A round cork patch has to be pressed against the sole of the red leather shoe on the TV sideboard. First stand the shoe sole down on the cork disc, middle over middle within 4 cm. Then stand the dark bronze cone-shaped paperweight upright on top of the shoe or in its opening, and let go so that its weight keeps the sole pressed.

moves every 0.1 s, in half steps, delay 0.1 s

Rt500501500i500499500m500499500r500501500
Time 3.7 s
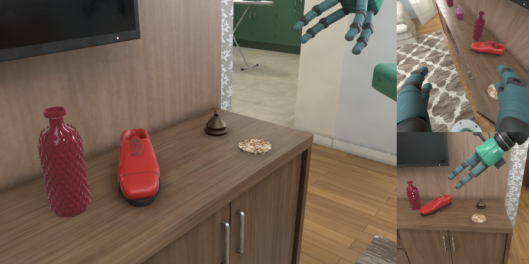C522 R563531450433565465454500589126t518426647i518574647m482574647r482426647e650440505

R486506500501500498500t500504501i500495502m500495502r500505502
R464516501504502493500t500512504i500482505m500482505r500518505
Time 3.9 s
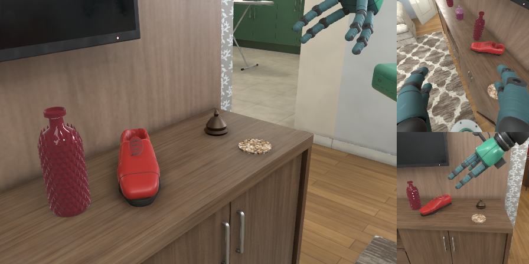C522 R563531450433565465454500589126t518427647i518573647m482573647r482427647e650440505

R440526502505504489500t500505501i500493502m500493502r500507502
R422534500504502486500t500511502i500483503m500483503r500517503
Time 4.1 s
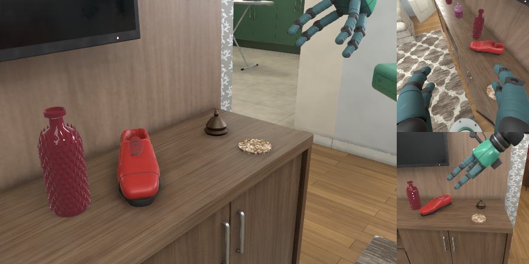C522 R558533450434568467455500589114t518434649i518564650m482564650r482436650e647440503

R408540503504502486500t500499499i500502499m500502499r500499499
R398546503505502484500t500493497i500510496m500510496r500490496
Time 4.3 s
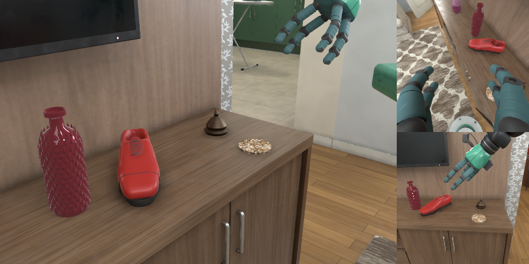C522 R550537450438572469456501590104t518438649i518558651m482558651r482442651e640441499

R395546504504500486500t500491497
R396546502503498488500i500509497m500509497
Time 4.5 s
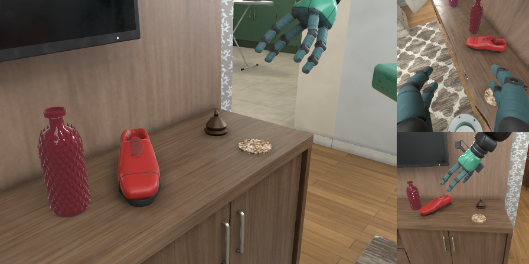C522 R539542451442576470456502590117t518432648i518565649m482565649r482435649e629444495

R399544502499496490500r500496499
R396544502498494492500
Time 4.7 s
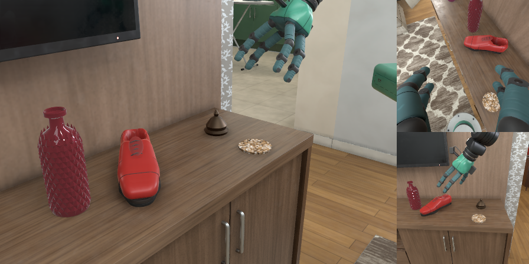C522 R529547451446578470455503589125t518429647i518570647m482570647r482430647e619448493

R394544503497492493500
R394546503496492495500
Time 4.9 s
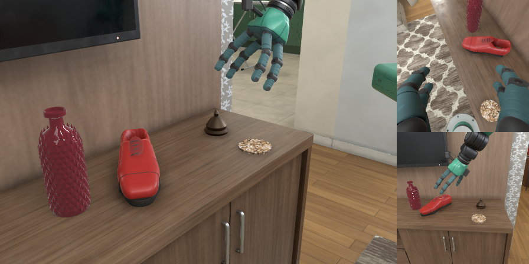C522 R518552451449580468453505588126t518429646i518571647m482571647r482429647e608453491

R394546503495490497500
R395546504494488498500
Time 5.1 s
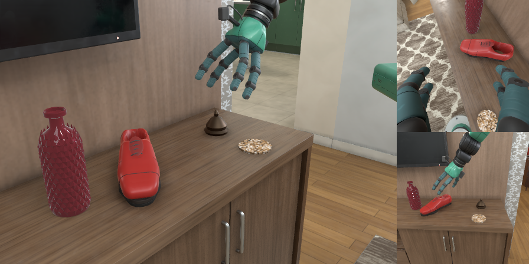C522 R507557452452581466451507587126t518429646i518571647m482571647r482429647e598459491

R395546504492488502500
R395546504490488505500
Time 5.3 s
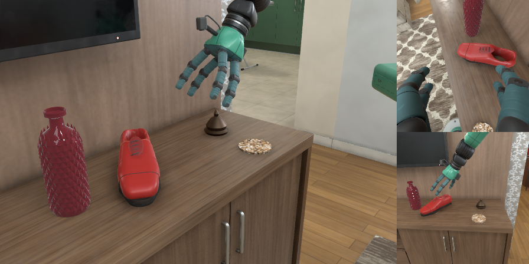C522 R496562452454580462447510584126t518429646i518571647m482571647r482429647e588467491

R394548503490486508500
R395548504489484510500
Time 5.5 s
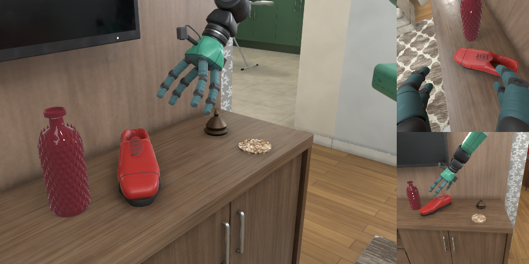C522 R486566453454578457443512581126t518429646i518571647m482571647r482429647e580476492

R398548503489482514500
R404548502489484517500
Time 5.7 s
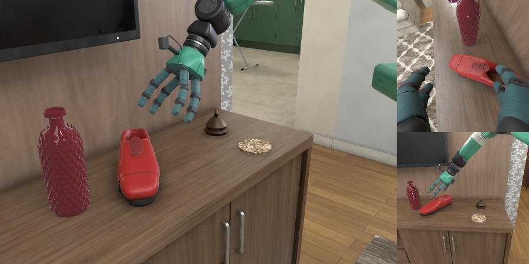C522 R475571453455575451438512577126t518429646i518571647m482571647r482429647e572487494

R420542499492488516500
R444534495495490516500
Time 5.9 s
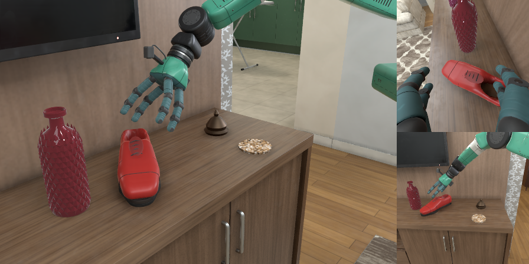C522 R466576453454571447433511573126t518429646i518571647m482571647r482429647e565499496

R468520494
R485508497
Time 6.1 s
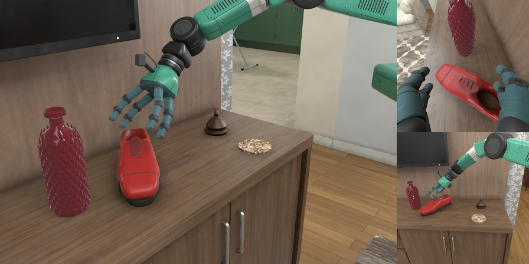C522 R461580452452568444430509571126t518429646i518571647m482571647r482429647e561509496

R496502500499500502500
hold
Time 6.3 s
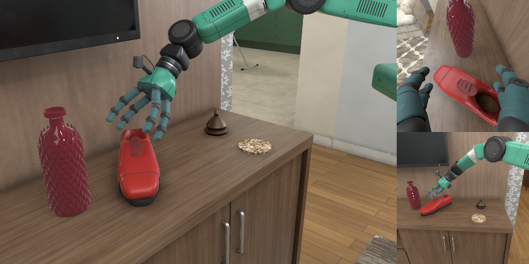C522 R459580452452567444430509571126t518429646i518571647m482571647r482429647e560512496

hold
R484508492499502502500
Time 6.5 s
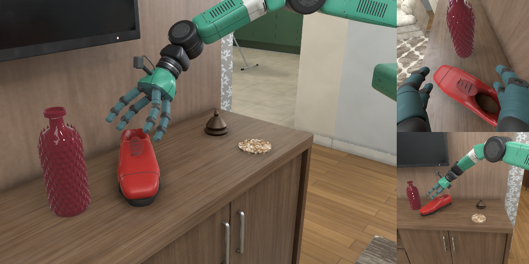C522 R459580452452567444430509570126t518429646i518571647m482571647r482429647e560512496

R466518486
R460534481498504503500
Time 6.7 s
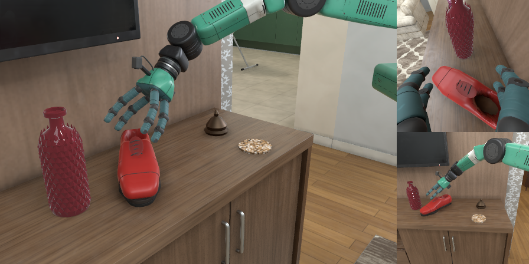C522 R458581451451566444430509571126t518429646i518571647m482571647r482429647e560513496

R463538483497506505500
R477540488
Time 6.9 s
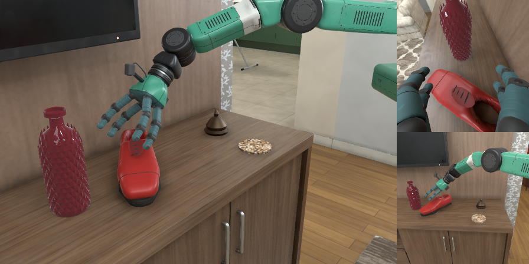C522 R453585450450566444431508572126t518429646i518571647m482571647r482429647e558522495

R488538492498504503500
R501530498
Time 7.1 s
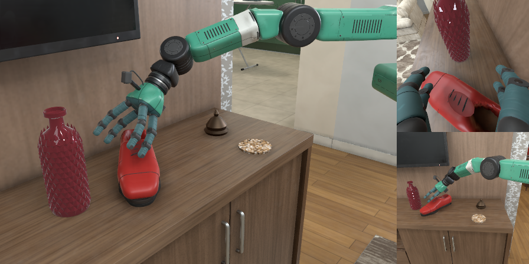C522 R451589449448565444432508573126t518429646i518571647m482571647r482429647e557531494

R515516503499500502500
R530506505502496501500
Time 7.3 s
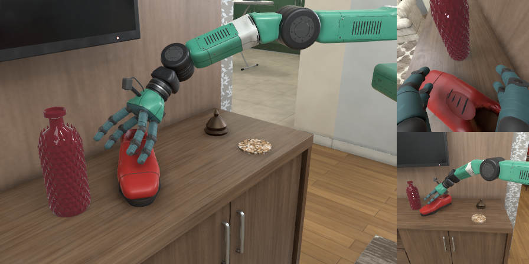C522 R452592448447564444432508573126t518429646i518571647m482571647r482429647e557532494

R542504508503490499500
R557506511506480499500
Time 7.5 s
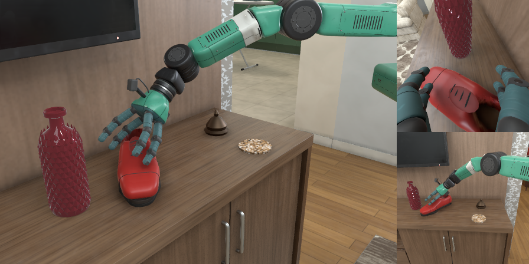C522 R455592449448564444431507572126t518429646i518571647m482571646r482429647e557527494

R565510513508472498500t500502500i500499500m500498500r500501500
R568512513511468498500t500507502i500491503m500489504r500509503
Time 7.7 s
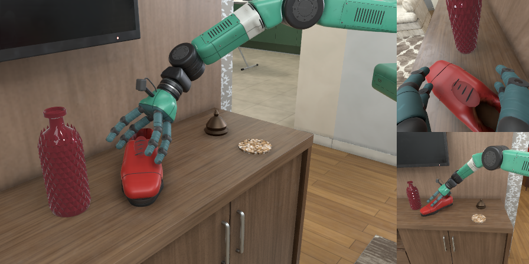C522 R461592450453565441425506566126t518429646i518571647m482573646r482429647e558520495

R568514513513466499500t500515503i500479504m500477505r500521504
R565514511510468499500t500527504i500460504m500457505r500540504
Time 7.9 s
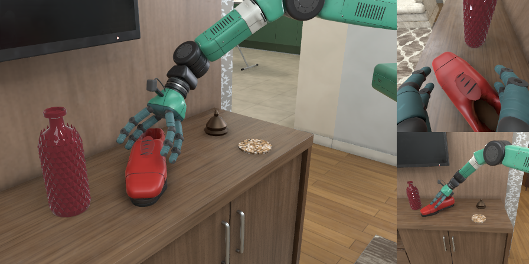C522 R468593452460568439418503557117t518433648i518566648m482571647r482433648e559515497

R559514505507472500500t500528502i500457500m500453502r500543500
R547512501504482498500t500525500i500461496m500454498r500539496
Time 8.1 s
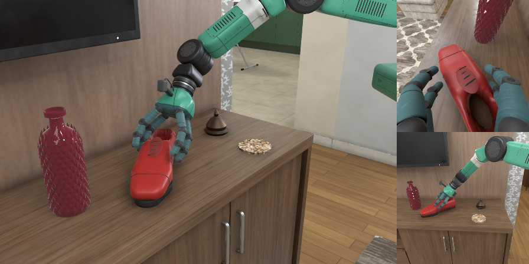C522 R474594453466570438412500548076t518451650i518543651m482552650r482457651e560512498

R534508498502488497500t500509500i500484498m500469499r500521498
R520510499t500473496i500538493m500519494r500472493
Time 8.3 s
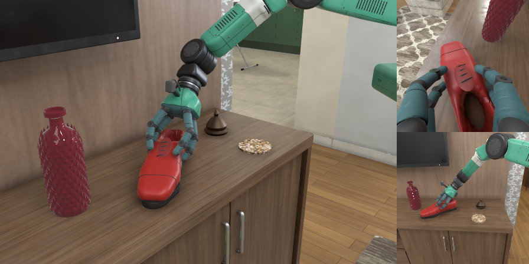C522 R478594453469571437410499543048t518466650i518530651m482547651r482460652e561509499

R510510499i500547491m500524493r500468491
Ri500548488m500525492r500466491
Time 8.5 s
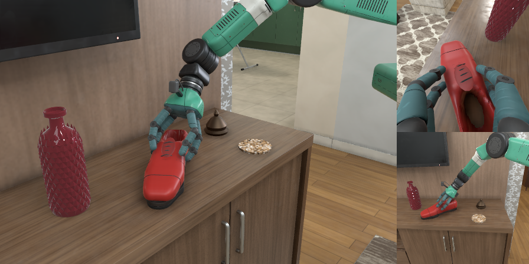C522 R480595453471572437409499541078t518450650i518545650m482553650r482452650e561508499

R498498499i500514496m500511496r500489497
R498498499500500500500i500495502m500499501r500503502
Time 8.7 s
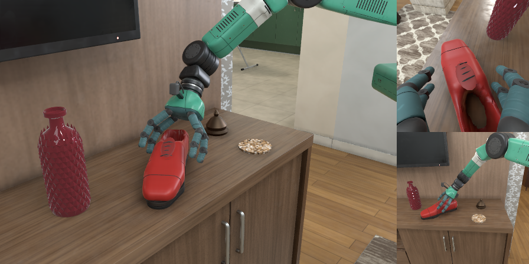C522 R481596453471572436409500541121t518437647i518574643m482569645r482430644e561508499

Ri500489504m500495502r500507503
Rm500495502
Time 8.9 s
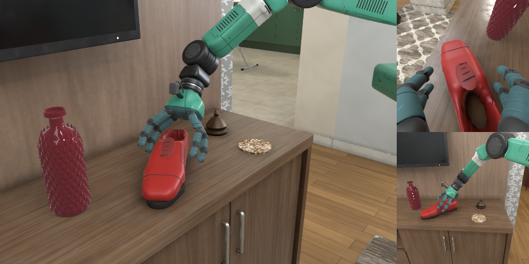C522 R480596453471572436409500541117t518436647i518569645m482568645r482433646e561508499

R499502502503494502500t500502500i500494501m500495501r500504500
R495506504507484507500r500503500
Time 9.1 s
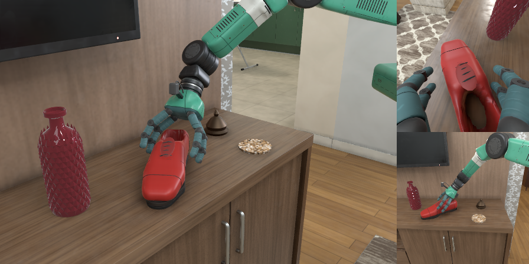C522 R480596453472572436409500541113t518436646i518565646m482565646r482435647e561508499

R491512503509474513500t500502500i500494500m500494500r500505500
R488516504510468514500t500502500r500505500
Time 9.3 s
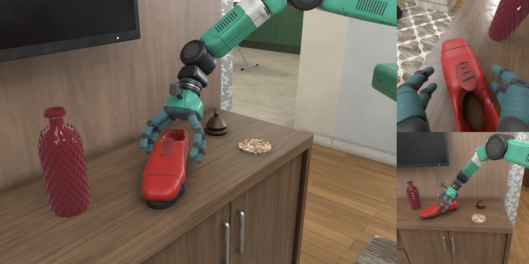C522 R480597453474573437406496534108t518438647i518562646m482562647r482438647e560510499

R491518503512468515500t500509500i500494500m500495500r500505500
R495518504510472514500i500493500m500494500r500505500
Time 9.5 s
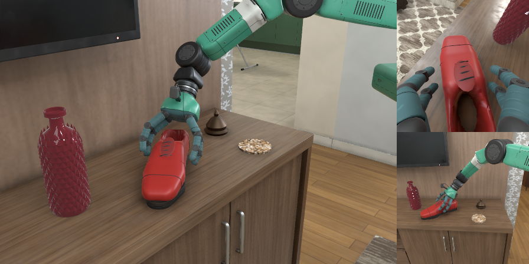C522 R479598453478574437403490523104t518439647i518559646m482559646r482441647e559514499

R499514502506482509500t500502500r500505500
R500508500t500499500m500496500r500504500
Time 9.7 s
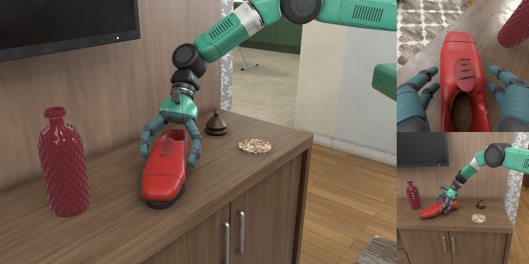C522 R479600454480575437402485513093t518446647i518555646m482556646r482444646e558518499

Rt500501500
R500500500500500500500t500501500
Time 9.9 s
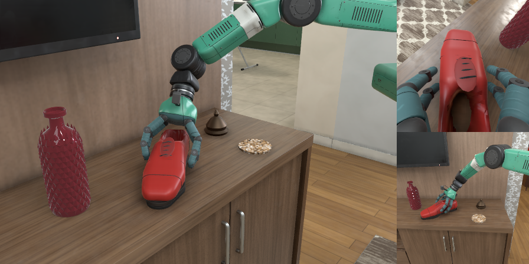C522 R479601454481575437402484511093t518444647i518553646m482554646r482446646e558519499

Rt500505501i500488501m500489501r500511501
Rt500504500i500494500m500494500r500505500
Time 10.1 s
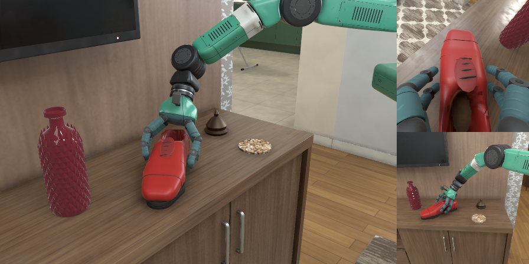C522 R479601454481575437402484511091t518446647i518553646m482553646r482447646e558519499

Rt500511500i500487500m500488500r500512500
Rt500510500i500500501m500488500r500511500
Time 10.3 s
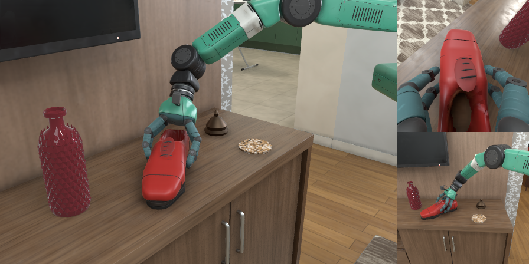C522 R479601454481575437402484511081t518450647i518547646m482546647r482453647e558519499

Rt500508500i500501500m500489500r500499500
Rt500502500i500487499m500491499r500510499
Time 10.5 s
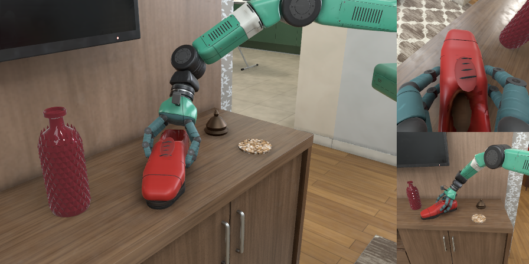C522 R479601454481575437402484511077t518454647i518547647m482543647r482455647e558519499

Rt500511499i500472496m500477496r500524497
Rt500521497i500463492m500466492r500537492
Rt500522497i500466493r500537492
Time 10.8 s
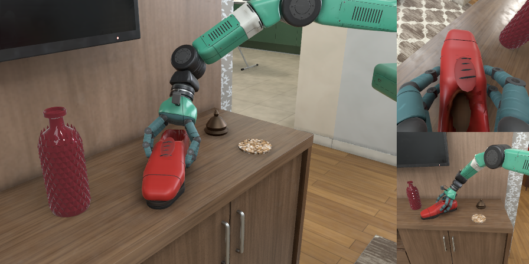C522 R478601454481575437402484511073t518454647i518543646m482541646r482455647e558519499

Ri500469493
Rm500471493
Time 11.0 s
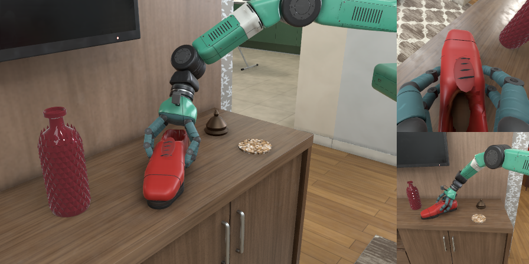C522 R479601454481575437402484511068t518456647i518540646m482537646r482457647e558519499

Ri500472494m500473493
Ri500473494
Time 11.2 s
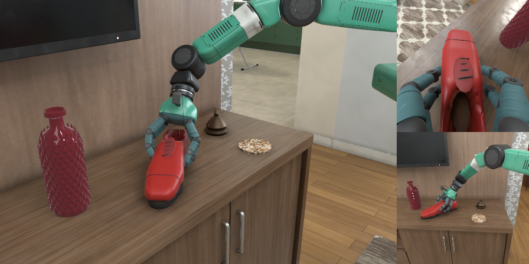C522 R479601454481576437402484511064t518457647i518537646m482535646r482459647e558519499

R500496500
R502480501
R508460505500502500500
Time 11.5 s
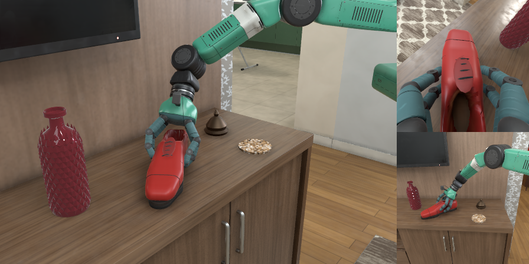C522 R479601454481576437402484511064t518458647i518537646m482535646r482459647e558519499

R521436516500506500500
R534422524500512500500
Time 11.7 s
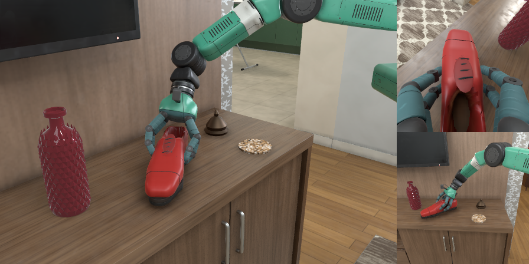C522 R479598454480576438402484512064t518458647i518537646m482535646r482459647e559515499

R549428534498516499500
R566444542498520499500
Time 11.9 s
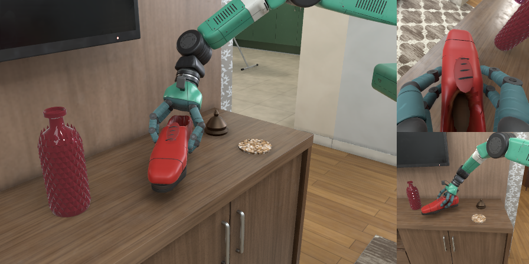C522 R482590456478576439403484516063t518458647i518537646m482535646r482459647e562505500

R578466552500526500500
R585480557500528500500
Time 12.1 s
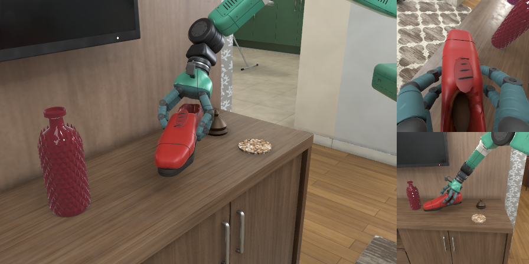C522 R488584460474575440404484523063t518458647i518537646m482535646r482459647e567493502

R590494560500528500500
R591502561500526500500
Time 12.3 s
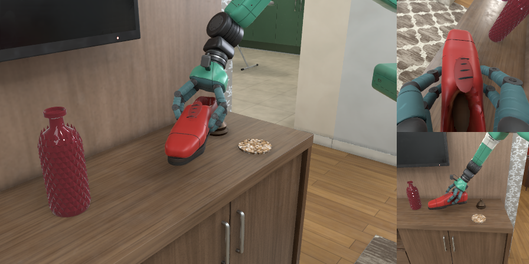C522 R497582466467575443407484532063t518458647i518537646m482535646r482459647e573483504

R593508559499524497500
R591512558499522497500
